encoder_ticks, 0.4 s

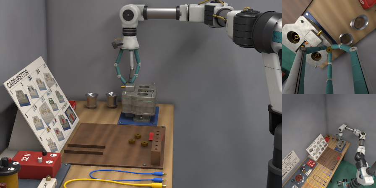R joints 89 117 -90 79 -89 89 -111, 181 -759 124, 0 1 -100, -29 -96 -1, 19, tips 0 -15 199, 15 6 199, -12 10 199. Torso joints 392. Base. Camera 1109 966 644, -48 -83 -28, -87 49 2
3063,3376,1025,2942,1036,3056,780,19,0,-15,199,15,6,199,-12,10,199,392,0,0,2048

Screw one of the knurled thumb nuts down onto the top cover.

3046,3376,1035,2943,1046,3048,1484,4,0,-8,197,0,3,194,0,0,194,389,0,0,2048
